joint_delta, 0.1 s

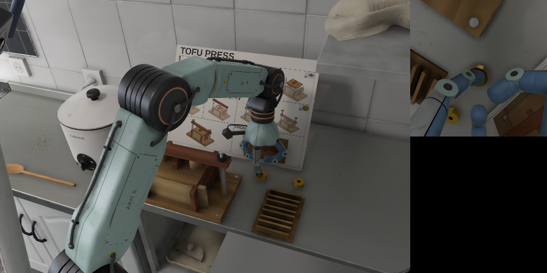R joints 3 21 84 -5 74 -19, 474 -44 29, -20 -8 -98, 93 29 -22, 10, tips 0 0 147, 17 10 108, -16 10 109. Torso joints 123. Base. Camera -167 -479 774, 56 54 -63, 64 -76 -9

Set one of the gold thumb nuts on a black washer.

R500495496500509500501t500499501i500500500m500500500 B500500500
